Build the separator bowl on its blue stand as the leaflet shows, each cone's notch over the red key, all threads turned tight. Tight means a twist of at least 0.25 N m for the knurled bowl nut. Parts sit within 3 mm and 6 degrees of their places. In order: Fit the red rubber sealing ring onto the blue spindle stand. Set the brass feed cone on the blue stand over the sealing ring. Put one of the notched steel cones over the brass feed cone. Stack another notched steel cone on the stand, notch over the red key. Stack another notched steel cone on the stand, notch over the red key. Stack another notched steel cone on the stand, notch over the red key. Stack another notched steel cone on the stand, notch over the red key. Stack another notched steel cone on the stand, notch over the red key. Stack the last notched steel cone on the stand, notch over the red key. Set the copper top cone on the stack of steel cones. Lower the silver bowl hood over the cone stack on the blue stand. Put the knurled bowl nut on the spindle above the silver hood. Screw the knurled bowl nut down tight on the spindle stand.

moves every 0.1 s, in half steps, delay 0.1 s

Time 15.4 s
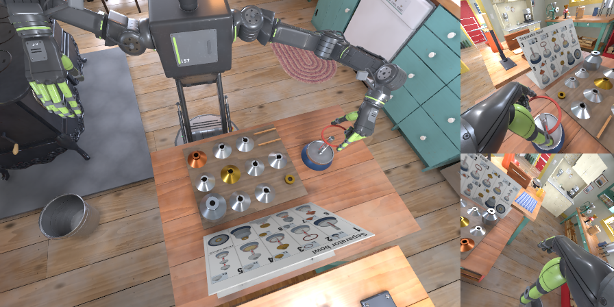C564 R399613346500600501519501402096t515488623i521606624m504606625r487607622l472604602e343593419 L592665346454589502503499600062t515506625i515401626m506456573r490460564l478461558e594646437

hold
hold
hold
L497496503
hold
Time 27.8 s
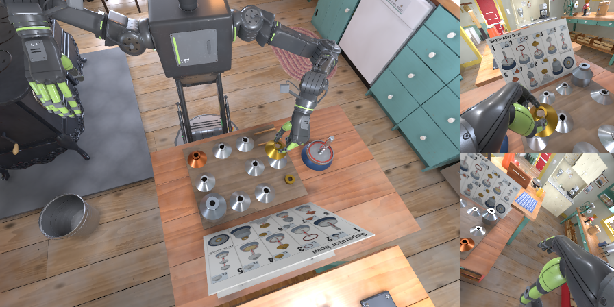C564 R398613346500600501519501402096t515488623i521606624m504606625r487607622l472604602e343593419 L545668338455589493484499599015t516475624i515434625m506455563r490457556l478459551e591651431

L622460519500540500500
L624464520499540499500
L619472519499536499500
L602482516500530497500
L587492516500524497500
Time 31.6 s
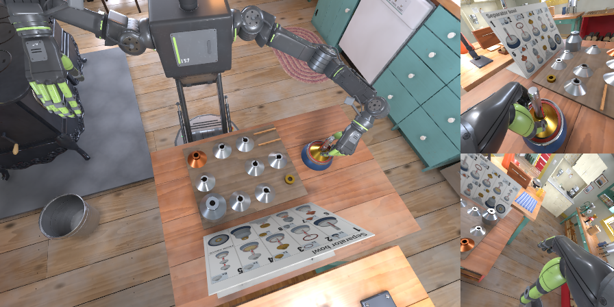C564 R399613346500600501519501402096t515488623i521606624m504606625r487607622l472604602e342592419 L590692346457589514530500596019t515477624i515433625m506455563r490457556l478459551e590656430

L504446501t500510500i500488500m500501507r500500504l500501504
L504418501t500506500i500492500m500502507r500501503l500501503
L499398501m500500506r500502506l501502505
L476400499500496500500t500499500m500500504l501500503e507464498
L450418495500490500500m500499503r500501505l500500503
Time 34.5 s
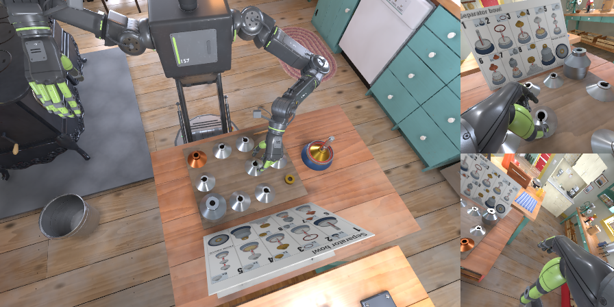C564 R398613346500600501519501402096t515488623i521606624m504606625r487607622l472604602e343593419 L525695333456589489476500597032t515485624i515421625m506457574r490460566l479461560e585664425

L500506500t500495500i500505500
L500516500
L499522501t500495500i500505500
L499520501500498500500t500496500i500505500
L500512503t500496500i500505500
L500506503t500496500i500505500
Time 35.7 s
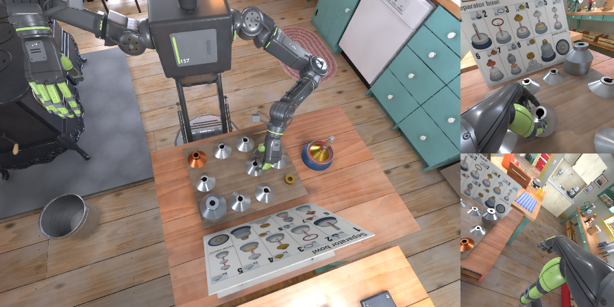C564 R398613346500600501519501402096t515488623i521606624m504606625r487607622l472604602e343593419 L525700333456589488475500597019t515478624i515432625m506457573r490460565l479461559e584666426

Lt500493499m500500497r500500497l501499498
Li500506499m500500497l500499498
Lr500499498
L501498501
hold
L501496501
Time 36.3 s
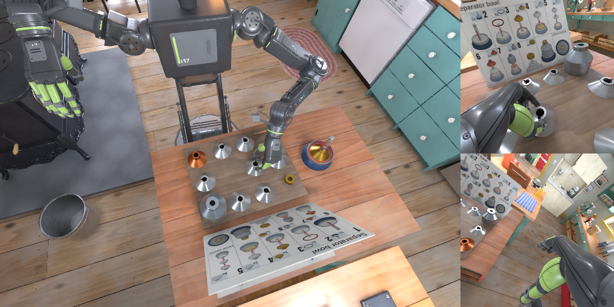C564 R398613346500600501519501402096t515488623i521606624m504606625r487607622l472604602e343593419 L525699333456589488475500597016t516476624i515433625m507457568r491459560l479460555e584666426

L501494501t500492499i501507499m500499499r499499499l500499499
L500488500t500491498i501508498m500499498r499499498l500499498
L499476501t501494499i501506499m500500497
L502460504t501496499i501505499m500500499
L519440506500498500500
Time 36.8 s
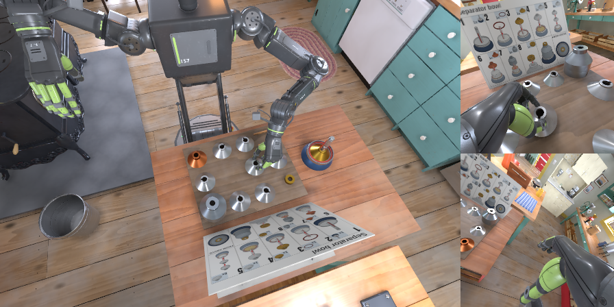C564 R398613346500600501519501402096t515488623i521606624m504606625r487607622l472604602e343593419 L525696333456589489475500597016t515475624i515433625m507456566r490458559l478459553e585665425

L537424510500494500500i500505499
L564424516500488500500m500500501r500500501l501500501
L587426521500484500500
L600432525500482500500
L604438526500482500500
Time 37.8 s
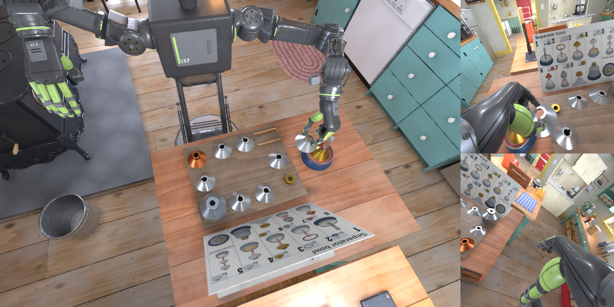C564 R398613346500600501519501402096t515488623i521606624m504606625r487607622l472604602e343593419 L570662343461589477450500587016t515475624i515433625m507456567r490458560l479459554e595644445

L594486522500488500500
L574494517
L550500511500496500500
L523500505
hold
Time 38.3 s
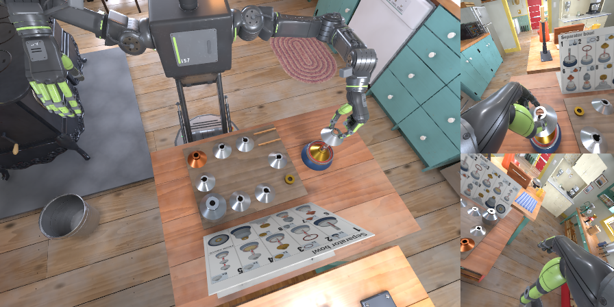C564 R399613346500600501519501402096t515488623i521606624m504606625r487607622l472604602e342593419 L591660347462589475444500583016t515475624i515433625m507456567r490458560l479459554e596639454

hold
hold
hold
L497500500
hold
hold
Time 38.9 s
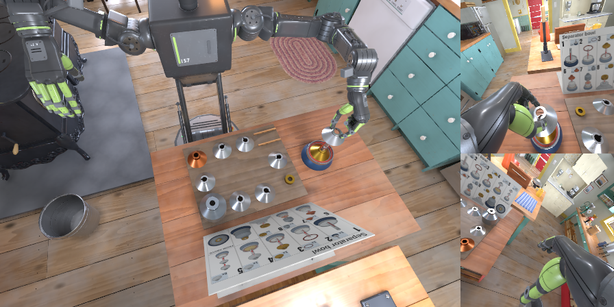C564 R398613346500600501519501402096t515488623i521606624m504606625r487607622l472604602e342593419 L591660347462589474444500583016t515475624i515433625m507456567r490458560l479459554e596639454

L497498500
hold
hold
L499518501500498500500
L500538500
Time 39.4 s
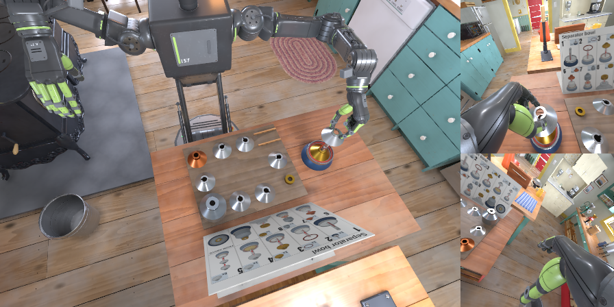C564 R398613346500600501519501402096t515488623i521606624m504606625r487607622l472604602e343592419 L591661347462589474443500582016t515475624i515433625m507456567r490458560l479459554e596639454

L500540500500498500500
L500534500
L499536501
L499542501
L499556501
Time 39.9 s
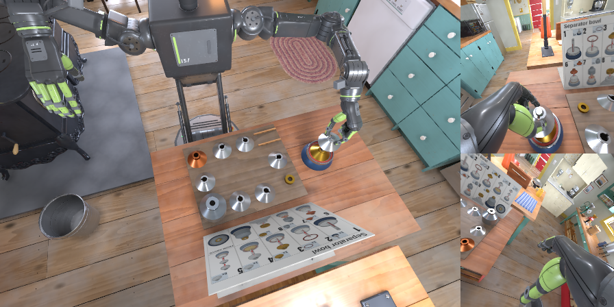C564 R399613346500600501519501402096t515488623i521606624m504606625r487607622l472604602e343592419 L591672347463589474442500582016t515475624i515433625m507456567r490458560l479459554e595639456

L499566501
L499564501
L497550500t500495499i501506498
L497534500t500496500i501505499r500500499l500500499
L499522501
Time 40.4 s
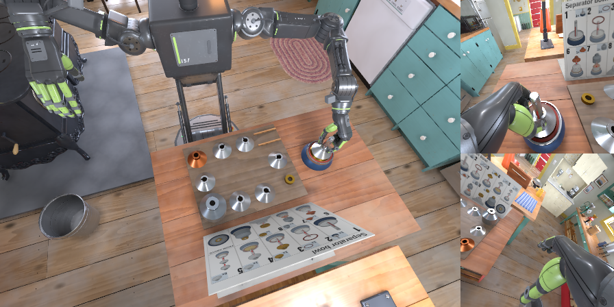C564 R399613346500600501519501402096t515488623i521606624m504606625r487607622l472604602e343593419 L591688347463589474442500582016t515475624i515433625m507456567r490458560l479459554e595641457

L499510501
hold
L499504501500500500500t500495499i501506499
Lt500494499i501508498m500500499
Lt500493498i501509498m500500498r500499499l500499499
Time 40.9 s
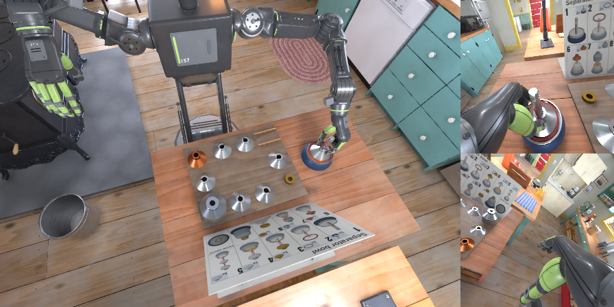C564 R398613346500600501519501402096t515488623i521606624m504606625r487607622l472604602e342592419 L591690347463589473442500582016t515475624i516433625m507456567r490458559l478459553e595642457

L499502501t500491498i501510497m500500497r500499498l500499498
L499500501500494500500t500490498i501511497m500499498r500499498
L499496501500490500500m500499498
L499496501500488500500t501490498
L497498500500488500500t501492498i501509498r500500499
L497500500t501495499i501505499
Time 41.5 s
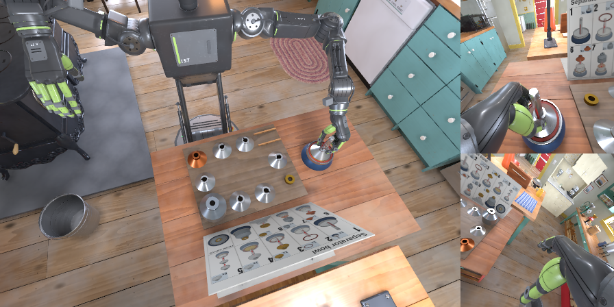C564 R398613346500600501519501402096t515488623i521606624m504606625r487607622l472604602e342593419 L591690347465589471437500578016t515474624i515433625m507455563r490457557l478458551e595641457

L499504501t500496499i500504499m500501502r500500501l501500501
Lm500501503r500501502l501501502
L499502501503498500500i500505499
Lt500495499i501507499
Lt500493499i501508498m500500499
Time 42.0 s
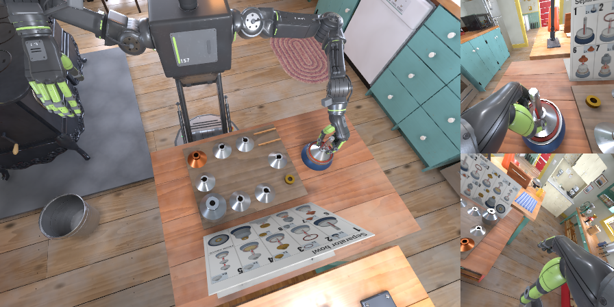C564 R398613346500600501519501402096t515488623i521606624m504606625r487607622l472604602e343592419 L591690347466589470435500576016t515475624i515432625m507456565r490458558l479459553e595641457

Lt501495499i501507499r500499499l500500499
Lt500498500i500502500m500499500r500500499
Lt500501500i500498500m500500501r500501500l500500501
L499500501t500503500i500496500r500500501l500500501
L499494501t500505500i500495500
L500474503t500511500i500489500m500501504r500500503l500500502
L504446504t500508500m500500506r500500503
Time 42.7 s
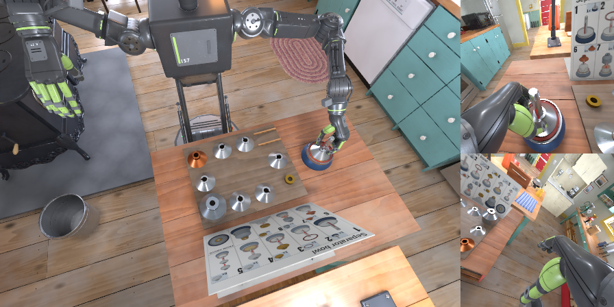C564 R398613346500600501519501402096t515488623i521606624m504606625r487607622l472604602e343593419 L591689347466589471434500575022t515479624i515428625m507456566r490458559l478459553e595641457

L504416504i500495500m500500506r500500504
L493398504500502500500m500500504l500500502
L452422510500510500500
L411460516500516500500m500500502r500500502
L389496519500520500500l500500502
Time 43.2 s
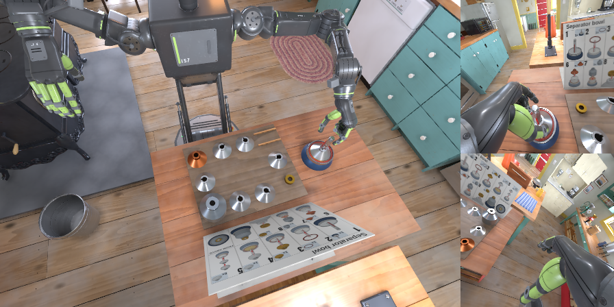C564 R399613346500600501519501402096t515488623i521606624m504606625r487607622l472604602e343592419 L585669349464589472438500578032t515486624i515421625m507457573r490458563l478459557e595638458

L380520520500522500500
L378532522500522500500r500501501
L379532521500522500500l501501501
L380532520501522501500r500501501l501501501
L380532520501522501500e497532456
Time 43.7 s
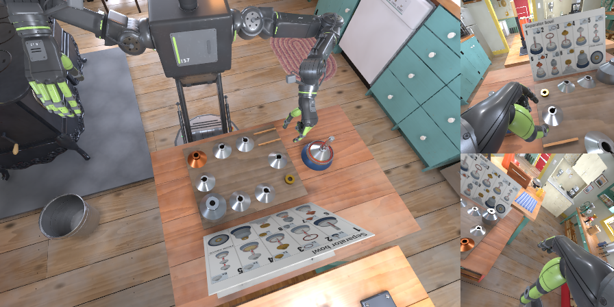C564 R398613346500600501519501402096t515488623i521606624m504606625r487607622l472604602e343592419 L552675354460589479455501589033t515486624i515421625m507456574r490459565l478460559e595640456

L382534521500522500500e494538451
L386536519500522500500
L396548518500522503500
L413556514500520503500
L447554510500514500500
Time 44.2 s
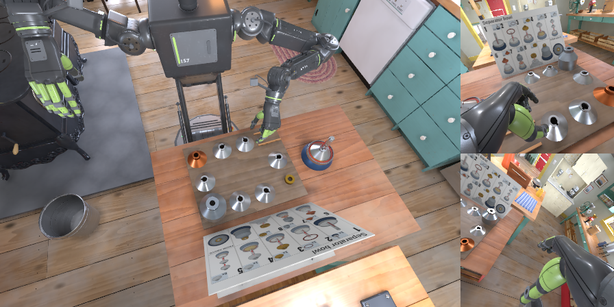C564 R398613346500600501519501402096t515488623i521606624m504606625r487607622l472604602e343593419 L521687359456589488474500596033t515486624i515421625m507456574r490460566l479460559e593653443

L476544505500508500500
L493526502
hold
hold
hold
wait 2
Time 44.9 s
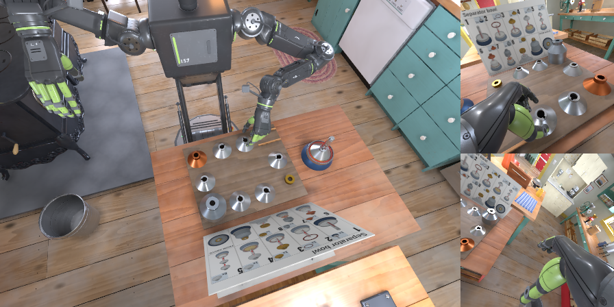C564 R398613346500600501519501402096t515488623i521606624m504606625r487607622l472604602e343593419 L516695360456589491479500598033t515486624i515421625m507456574r490460566l479460559e591660440

L503498503
L504498501
hold
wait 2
L499506499t500495500i500505500
L497516494500498500500
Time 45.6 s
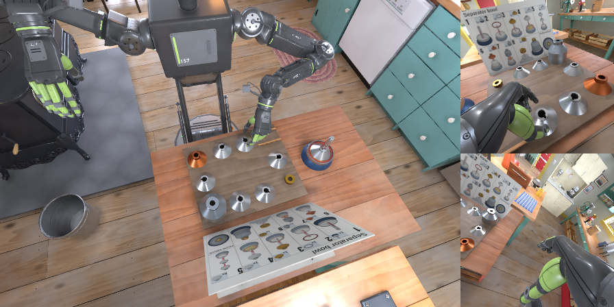C564 R398613346500600501519501402096t515488623i521606624m504606625r487607622l472604602e343593419 L517695360456589491479500598033t515486624i515421625m507456574r490460566l479460559e591659440

L498520496t500495500i500505500
L499518499t500496500i500505500
L500512500t500496500i500505500
Lt500496500i500505500
Lt500501500i500505500
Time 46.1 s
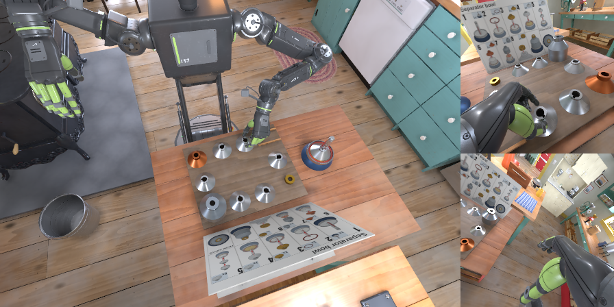C564 R398613346500600501519501402096t515488623i521606624m504606625r487607622l472604602e343593419 L516700360456589490478500598022t515479624i515429626m507456574r490460566l479460559e590662440

L500500500t499499500i500503500
Lt500494499i501506498m500500498r500500499l500500499
Lt500492498i501506498m500500497r500500497l500500498
Lt500490499i500507499m500500497l500500497
Li500506499m500500497r500500497
Lt500492499m500500497r500500497l501499498
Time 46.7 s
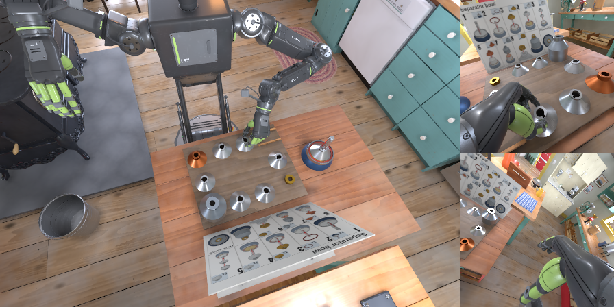C564 R398613346500600501519501402096t515488623i521606624m504606625r487607622l472604602e343593419 L516700360456589490478500598019t516477624i515432625m507456571r490460563l478460557e590662440

Lm500500497l500499498
L500500500r500499498
L500498500
hold
L501496501
L501494501
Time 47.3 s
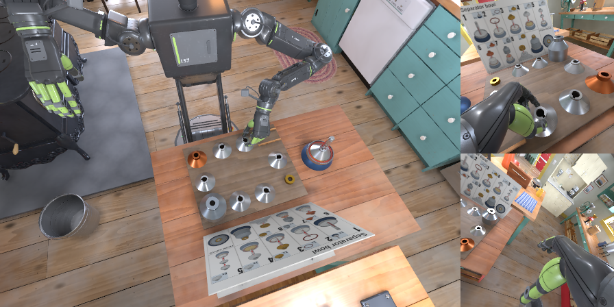C564 R398613346500600501519501402096t515488623i521606624m504606625r487607622l472604602e343593419 L516699360456589490478500598017t516477624i515433625m507456568r490459560l478459554e590662440

L500490500t500493499i501507499
L500476500t500493499i501508499m500499498r499499499l501500499
L504458501t500496499i501505499
L525438496500504500500
L551424490500512500500i500504499
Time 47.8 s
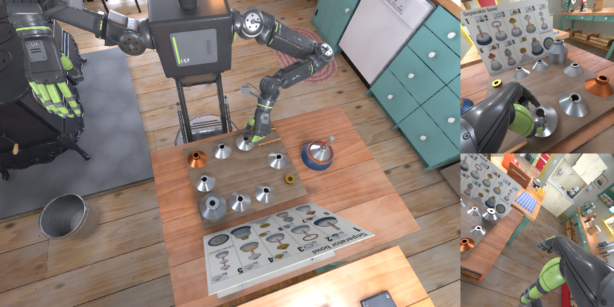C564 R398613346500600501519501402096t515488623i521606624m504606625r487607622l472604602e343593419 L517694359456589490478500597016t515476624i515433625m507456566r490458559l479459554e591660439

L582424486500520500500t500494499m500500501
L603432481500524500500
L614436478500524500500t501495499
L617440478500526500500i501505499
L620442478499528499500t501494499i501507499m500500499
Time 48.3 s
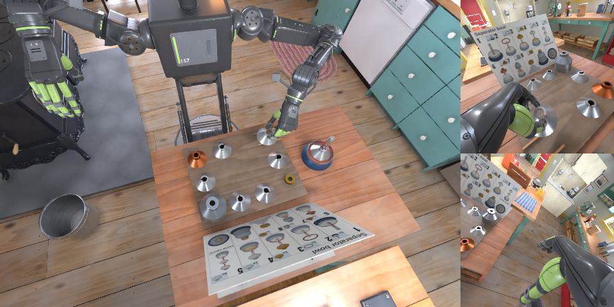C564 R398613346500600501519501402096t515488623i521606624m504606625r487607622l472604602e343593419 L539675355455589498495499600017t515476624i515433625m507456567r490458559l479459554e595646448

L618444476499528499500t500493499i501508498r500500499l500500499
L618450476500526500500t500491499i501509498m500500498r500499498l500499498
L622456478500526500500t500490498i501509498m500500498r500499498e491504437
L618468479499522499500t501489497i502510497m500500498r500499498e488498431
L607482479500516497500e485490426
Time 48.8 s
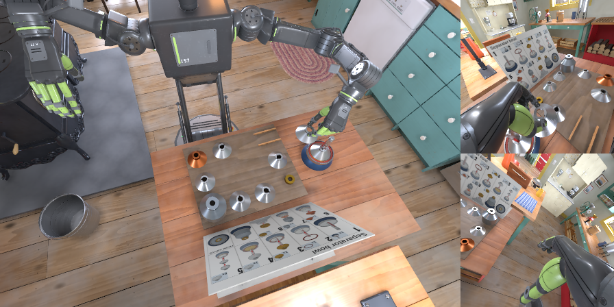C564 R398613346500600501519501402096t515488623i521606624m504606625r487607622l472604602e342593419 L572662350455589509520500598016t515475624i515434625m507456565r490457557l478459552e594645439

L582496486500512497500l500500499
L555502491m500499499
L528504496
Lt500491498i500508498
Lt500495499i500505499
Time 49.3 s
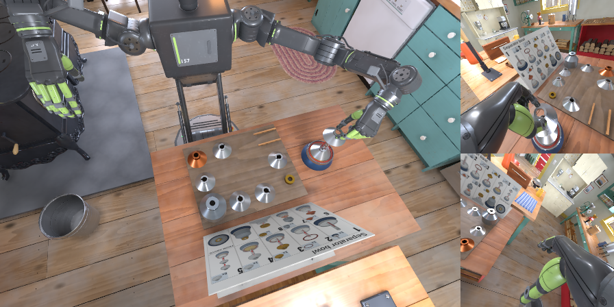C564 R399613346500600501519501402096t515488623i521606624m504606625r487607622l472604602e343593419 L591660346456589513529501596016t516475624i516434625m507455563r490457556l478458551e591643425

Lt500496499i500504499m500501502r500501501l501500501
L499498501501500499500r500501502l501501502
Lm499501503r500501502l501501502
L496508502500502500500
L493526502500504500500
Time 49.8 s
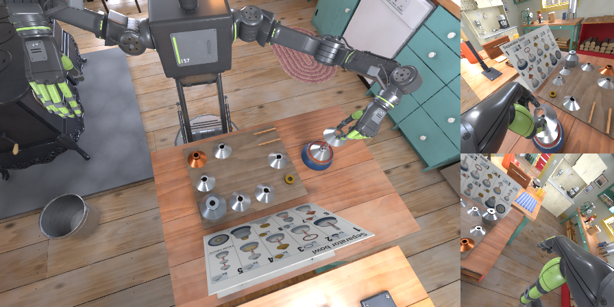C564 R399613346500600501519501402096t515488623i521606624m504606625r487607622l472604602e343593419 L591660346457589514529500596016t515476624i515433625m507456565r490458558l479459553e591643425

L493538502500504500500
L493536502
L496532502500502500500
L499532501
L499542501
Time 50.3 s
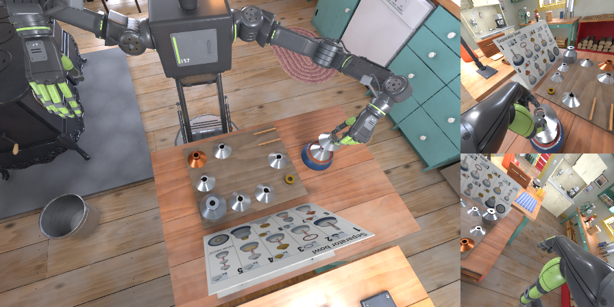C564 R399613346500600501519501402096t515488623i521606624m504606625r487607622l472604602e343593419 L590670346457589515532499595016t515476624i515433625m506456566r490458558l479460553e590647426

L499558501
L499562501
L499554501
L499538501
L499524501
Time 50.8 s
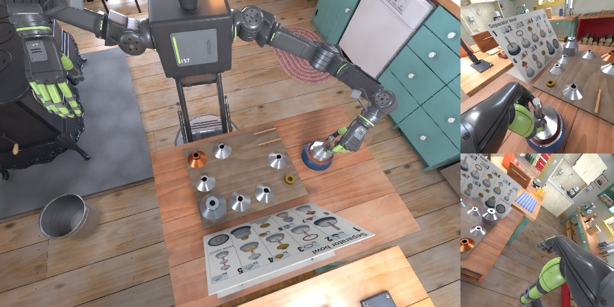C564 R399613346500600501519501402096t515488623i521606624m504606625r487607622l472604602e343593419 L590685346457589515532499595016t515476624i515433625m506456566r490458558l479460553e590652428

L499514501
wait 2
Lm500500501r500500501l500500501
hold
Lt500498500i500502500
L499498501t499500500i500501500m500500499r500500499l500500499
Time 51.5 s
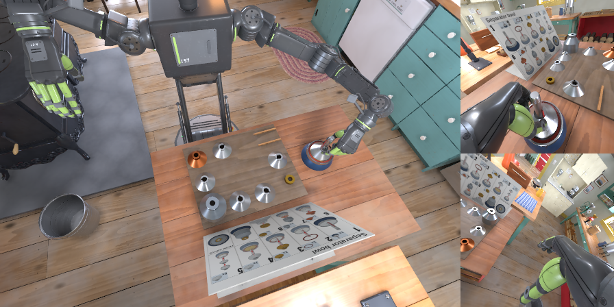C564 R398613346500600501519501402096t515488623i521606624m504606625r487607622l472604602e343593419 L590689346457589515532500595017t515476624i515433625m506456566r490458559l478460554e590654428

L499496501t500502500i500498500
L499496501t500504500i500496500
L501482501t500510500i500489500m500500502r500501502l501500501
L504456501t500508500i500490500m500500505r500500503l501501504
L506426500t500505500m500500506r500500504e504466493
L501396501m500500505r500500503l500500503
L478398491m500500504l500500502
